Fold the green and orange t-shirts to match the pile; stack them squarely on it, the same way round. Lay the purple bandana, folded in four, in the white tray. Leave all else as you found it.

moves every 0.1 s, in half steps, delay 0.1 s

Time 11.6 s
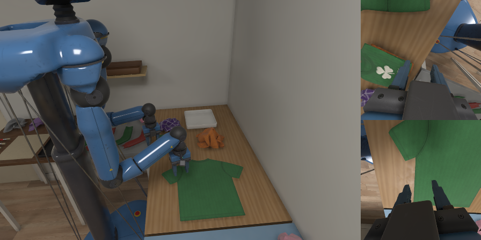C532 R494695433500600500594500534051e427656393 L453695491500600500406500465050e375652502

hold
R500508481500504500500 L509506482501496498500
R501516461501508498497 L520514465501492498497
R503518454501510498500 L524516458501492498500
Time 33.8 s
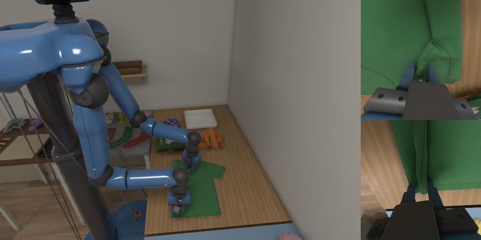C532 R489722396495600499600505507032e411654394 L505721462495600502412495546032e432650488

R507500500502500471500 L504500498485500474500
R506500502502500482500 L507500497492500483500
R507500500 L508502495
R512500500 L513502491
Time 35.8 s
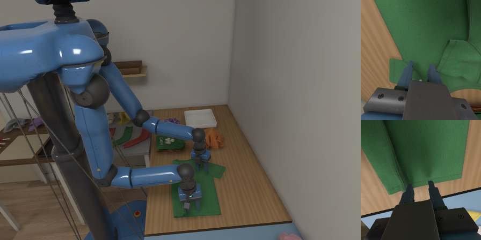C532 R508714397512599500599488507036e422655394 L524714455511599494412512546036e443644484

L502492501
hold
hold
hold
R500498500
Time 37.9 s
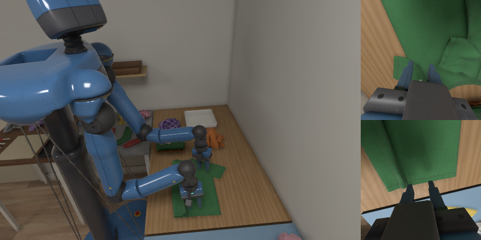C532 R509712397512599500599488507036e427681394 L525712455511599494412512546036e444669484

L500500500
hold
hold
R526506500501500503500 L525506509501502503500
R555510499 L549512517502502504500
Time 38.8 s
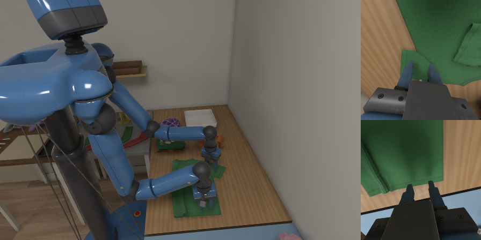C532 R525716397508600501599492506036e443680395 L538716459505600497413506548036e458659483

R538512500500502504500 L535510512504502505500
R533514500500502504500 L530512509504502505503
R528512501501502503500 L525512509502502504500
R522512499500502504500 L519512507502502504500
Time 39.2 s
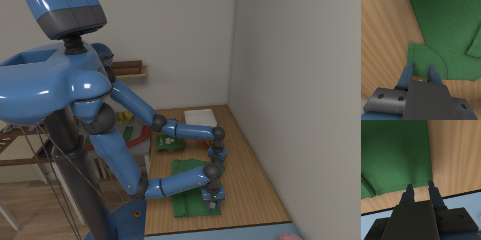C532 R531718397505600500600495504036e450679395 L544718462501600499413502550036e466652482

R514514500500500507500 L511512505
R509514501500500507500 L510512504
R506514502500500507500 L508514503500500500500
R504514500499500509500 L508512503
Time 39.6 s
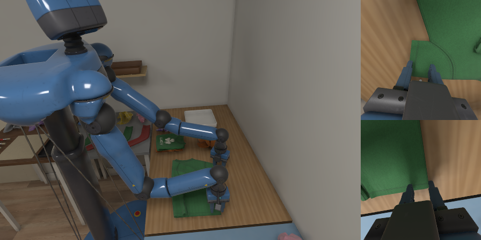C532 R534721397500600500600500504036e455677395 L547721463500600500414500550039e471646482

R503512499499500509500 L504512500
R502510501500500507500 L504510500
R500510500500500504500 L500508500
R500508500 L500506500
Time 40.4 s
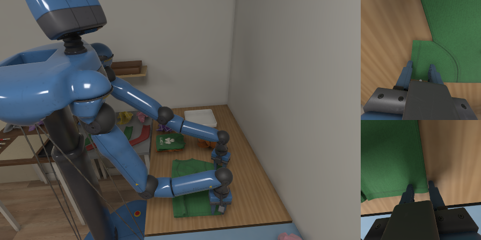C532 R535725397494600500600506504036e460676395 L548725463500600500414500550035e475640481

L500502500
hold
hold
hold
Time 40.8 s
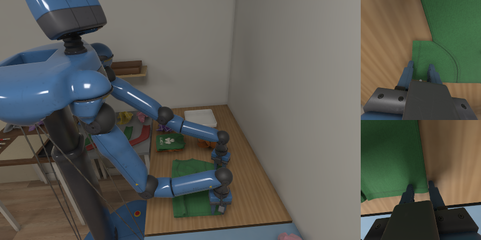C532 R535725397494600500600506504036e460676395 L548725463500600500414500550038e475640481

hold
hold
R500504500 L500504500
R500506500500500500496 L500506500500500500496
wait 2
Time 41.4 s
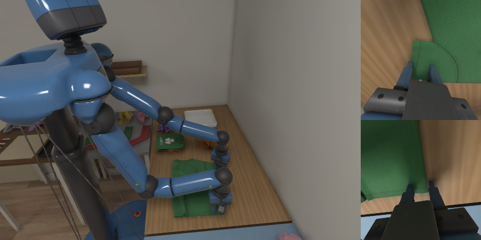C532 R535725397494600500600506504036e460676395 L548725463500600500414500550037e475640481

hold
hold
hold
R498504499501500503497 L500504500500500500497
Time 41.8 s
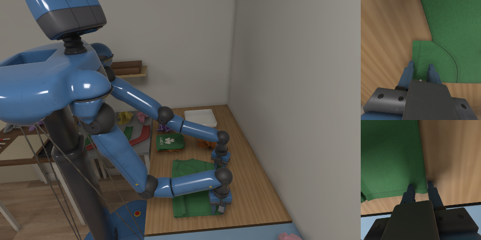C532 R535725397494600500600506504032e460676395 L548725463500600500414500550034e475640481

hold
hold
R500506500500500500500
R500506500500500500497 L499504502502500501496
hold
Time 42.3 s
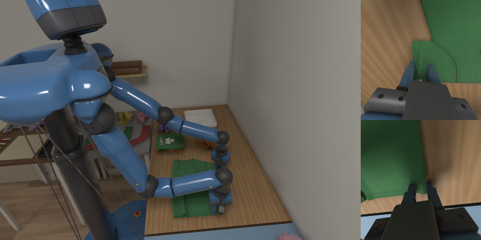C532 R535725397493600500600507504029e460676395 L549725463500600500414501550031e475640481

hold
hold
R498504499500500500496 L500504500500500500497
hold
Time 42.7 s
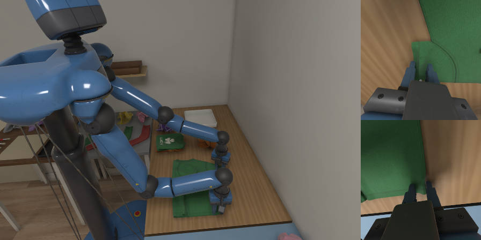C532 R535725397493600500600507504023e460676395 L549725463500600500414500550024e475640481

R500506500
hold
R500504500500500500497 L499504502499500502496
hold
hold
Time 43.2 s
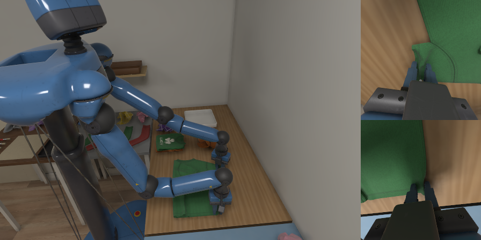C532 R535725397493600500600507504020e460676395 L548725463500600500414500550020e475639481

hold
R500506500500500500497 L500504500500500500497
hold
hold
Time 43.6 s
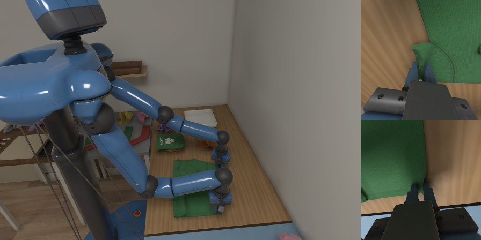C532 R535725397493600499600507504017e460676395 L549725463500600500414500550017e476639481

hold
R500506500500500500496 L500504500500500500496
hold
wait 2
R502506501501500498493 L497504501502500501493
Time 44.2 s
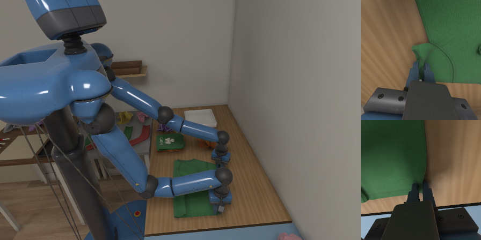C532 R535725397493600499600507504013e460676395 L549725463500600500414501550014e475640481

R502506501501500498493 L497504501502500501493
R501506498 L500504500
hold
hold
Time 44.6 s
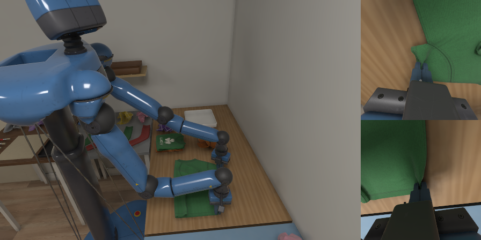C532 R535725397494600500600506504005e460676395 L548725463500600500414500550005e475639481

R500506500
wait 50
R500502500501500498500 L497496501499492497500
R498498499500500496500 L493486500498484496500
R496494500502500494500 L491478499498482496500
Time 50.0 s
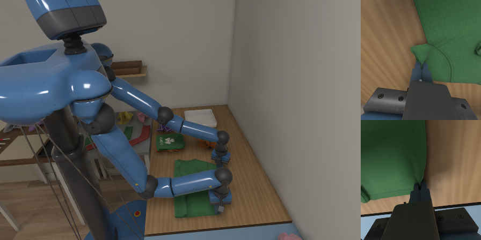C532 R535725397494600500600506504005e459676395 L548724463501600500412501548005e474642481

R496490500502500494500 L488472500499482494500
R496488500500500493500 L484470499499484494500
R494486498500500493500 L481468500499484494500
R493486500502500494500 L478468501499482494500
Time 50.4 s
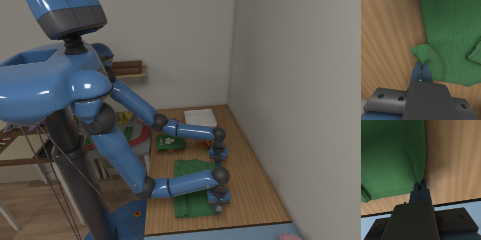C532 R534723397500600500600500504005e455677395 L545718463505600499406505535005e464654483

R491486499500500496500 L476468501499482494500
R491486499499500494500 L472468499499482494500
R490486501500500493500 L469470500498482496500
R488486500502500494500 L465470499498482496500
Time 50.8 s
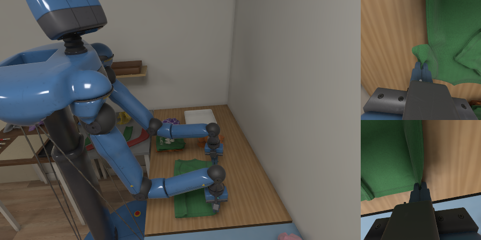C532 R533720397503600500600497504005e452678395 L540711463510600499403510523005e458660484

R488486500502500494500 L462472500499482494500
R487488499499500494500 L461476499499482494500
R486490500499500494500 L458480499498484496500
R486492500502500494500 L458484499498484496500
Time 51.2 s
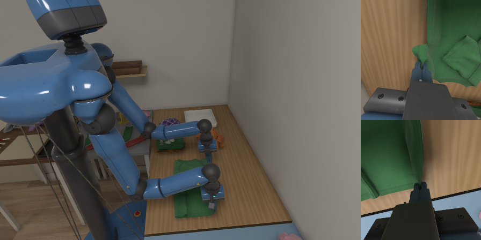C532 R530717397508600501600492504005e448679395 L532705463514599499401514509005e449666485

R486494500502500494500 L455490500499482494500
R487494499500500493500 L453496499499482494500
R486498500500500493500 L453500499499482494500
R486500500500500496500 L458504499498482496500
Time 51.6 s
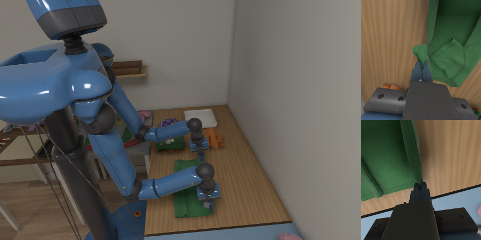C532 R527715397514599501599486504005e441680395 L521703462519598500402519494005e437673487

R486502500500500496500 L458510499498482496500
R487504499500500493500 L460514500499482494500
R487506499500500493500 L462518500499484494500
R488506500502500494500 L465520499498484496500
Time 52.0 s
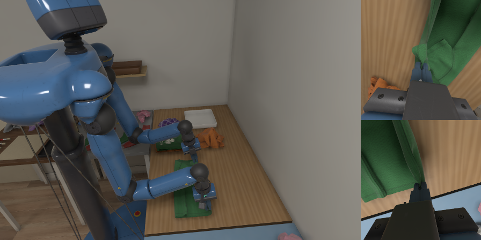C532 R524716397518598501598482504005e436681395 L513705462522597501404522481005e430676488

R490508501502500494500 L467524500498482496500
R493508500500500493500 L472528499499482494500
R491510499499500494500 L475528498499482494500
R493510500500500496500 L478526501499482494500
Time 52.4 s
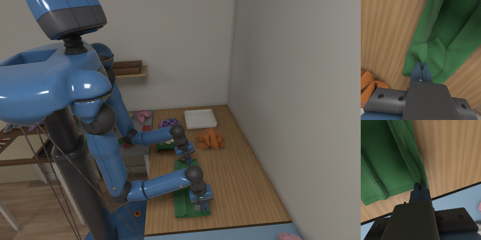C532 R522718397523597502597477504005e431681395 L506710462526597503408525469005e421678490

R494510501502500494500 L481526500499484494500
R496508500500500493500 L484526499499484494500
R496508500500500493500 L488524500499482494500
R496508500502500494500 L490522501496482495500
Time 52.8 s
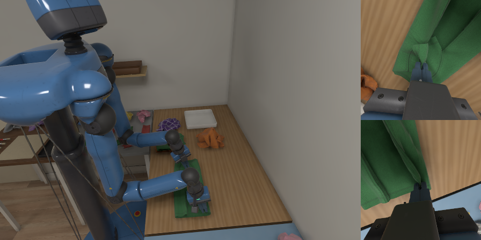C532 R520720397527596502596473504005e426681395 L501716462529595506415529457005e414680492

R498508499502500494500 L493520500496484495500
L496512500499490497500
hold
hold
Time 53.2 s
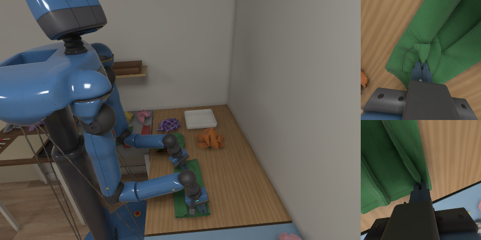C532 R520721397531595503595469504005e423681395 L500720462532595508421531447005e411680493

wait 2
R500498500500500500504 L500500500500500500504
hold
R500498500500500500511 L500498500500500500511
hold
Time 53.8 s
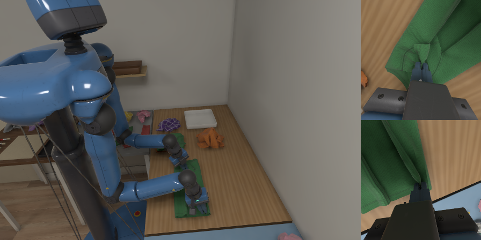C532 R520721397531595503595469504005e423681395 L500720462532595508421531447012e412680493

hold
hold
R499500502500500500508 L500500500500500500508
hold
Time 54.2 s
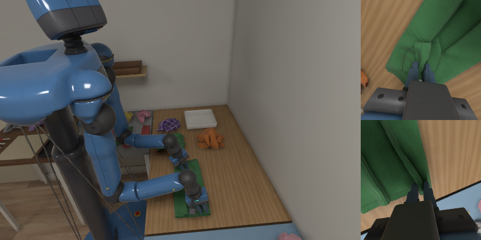C532 R520721397531595503595469503024e423681395 L500720462532595508421531447024e412680493

R498500499
hold
R500500500498500506500 L497500501497500505500
R498500499499500516500 L497500501491500514500
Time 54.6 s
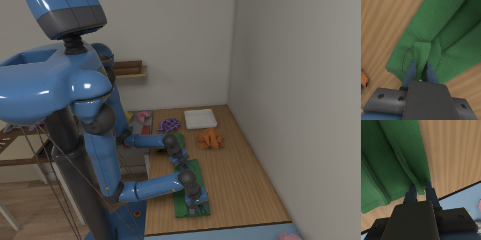C532 R520721397529596502596471504024e424681395 L499720462530595507421529447024e412680493

R498502499499500523504 L500500500489502521504
R501504498497500527500 L502502501487502525500
R503504499497500527506 L503502502487500525506
R503502499498500525500 L502502501487500525500
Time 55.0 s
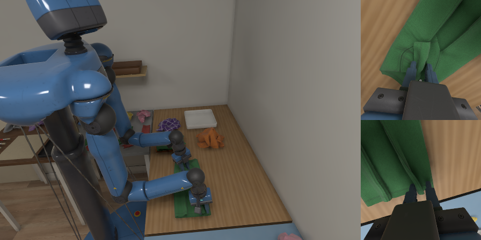C532 R520722396510599501599489504030e435681395 L500720462513599497417510445030e419679492

R500500500498500525500 L500500500487502525500
R498500499497500527500 L498500499487502525500
R497500498499500521500 L497500498491500518500
R496500500 L497500498
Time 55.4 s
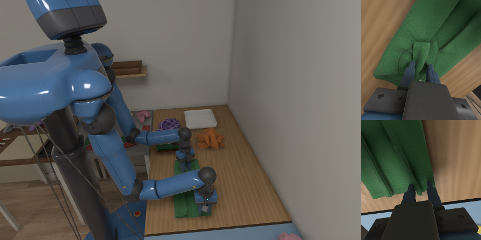C532 R520722396492600500600508504030e446679395 L500720462496599488416490446030e426677491

R491500499501500503503 L492500495499500502503
R486500500 L485500493
R482500498 L482502491
R479500499 L480502487
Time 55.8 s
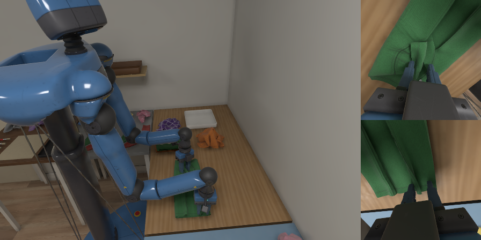C532 R517722396491600500600509504033e444680395 L497721460495599488417489446033e425677491

R479500499500500500497 L479500484
R477500499 L476500485
R475500498 L476500485
R475500498 L476500485
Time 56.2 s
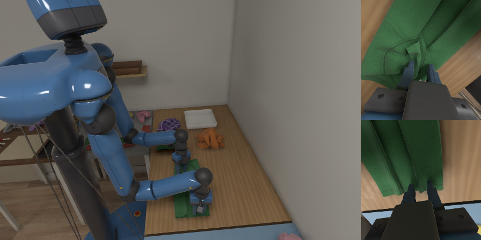C532 R512722396491600500600509504030e440680395 L493721457496599488417490446033e422678491

R477500499 L476500485
R478500501 L479500484
R481496500499500497504 L482498487503500499500
R484490499500500493500 L485492490509500494500
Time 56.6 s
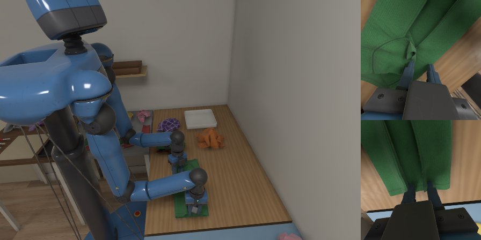C532 R507722395492600500600508504030e433681395 L487721454496599489416490446033e418679491

R486482500500500488505 L486484491513500491503
R486474500501500487500 L486476491514500492503
R486466500500500488500 L486468491514500492500
R487462499500500488500 L489464491514500490500
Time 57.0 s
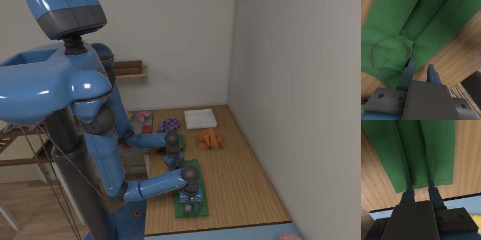C532 R504717395501600500600499504035e426681395 L484716452502600499416502445033e416679490

R490470501501500491500 L493472493510500492500
R496486500 L497486498
hold
hold
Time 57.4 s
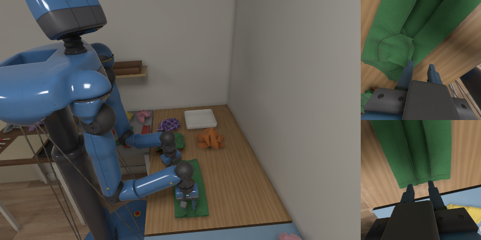C532 R502713395506600501600494504035e424681395 L483712451506600503416507446036e416679489

L500500500
hold
hold
R499496502 L500498500
R500488500e500492500 L500490500e501492498
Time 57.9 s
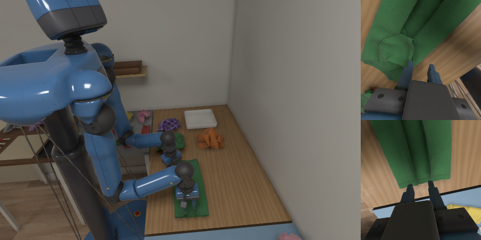C532 R502713395505600501600495504035e424681395 L483712451506600503416507446036e416679489

R500478500e500478500 L500478500e500478500
R500468500e500466500 L500466500e500466500
R500458500e500460500 L497458501e501460498
R500450500e503458499 L497450501e503458499
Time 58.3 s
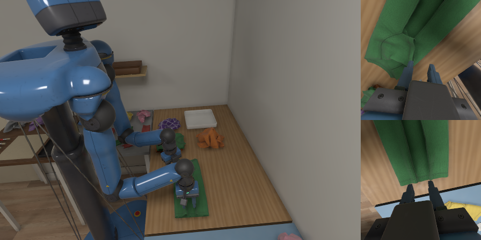C532 R502707395505600501600495504035e424674395 L483706451506600503416507446036e416673489

R500448500e504458500 L500448500e504458498
R500454500e502460501 L500456500e504458498
R500460500e500460500 L500460500e500460500
R500460500e500460500 L500460500e500460500
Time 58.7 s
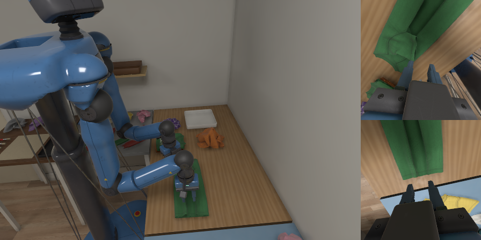C532 R503696395505600501600495504035e425665395 L483695451506600503416507446036e416663489

R499462502e498460499 L500462500e500460500
R499460502e498460499 L500462500e500460500
R498460499e500460500 L500460500e500460500
R500462500e500460500 L500460500e500460500
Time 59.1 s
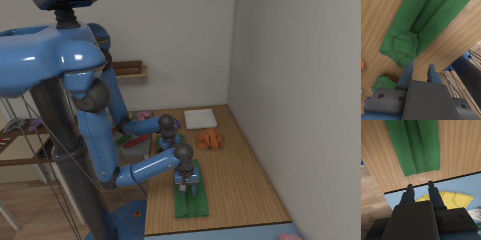C532 R502687396505600501600495504035e425656395 L483686451506600503416507446036e416654489

R500462500e500460500 L500462500e500460500
R500458500e500460500 L500460500e500460500
R500460500e500460500 L499460502e500460500
R500460500e500460500 L500460500e500460500
